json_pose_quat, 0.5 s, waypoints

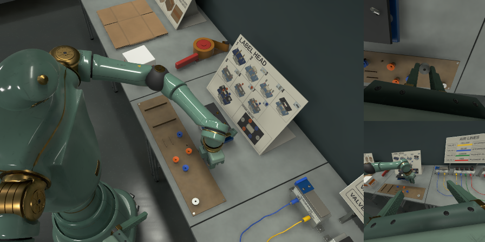R 416 -320 1262, 64 65 -41, 73 -68 5, 110. L 563 46 937, 1 0 -100, 35 -94 1, 25. Base. Camera 473 -530 2000, -2 58 -81, 100 3 0
{"right": {"position": [0.416, -0.320, 1.262], "rotation": [0.195, -0.764, -0.347, -0.509], "gripper": 0.110}, "left": {"position": [0.563, 0.046, 0.937], "rotation": [0.003, 0.984, 0.176, 0.002], "gripper": 0.025}, "base": [0.000, 0.000, 0.000]}

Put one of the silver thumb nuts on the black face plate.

{"right": {"position": [0.416, -0.321, 1.262]}, "left": {"position": [0.592, 0.132, 0.980], "rotation": [0.003, 0.941, 0.338, 0.003], "gripper": 0.016}}
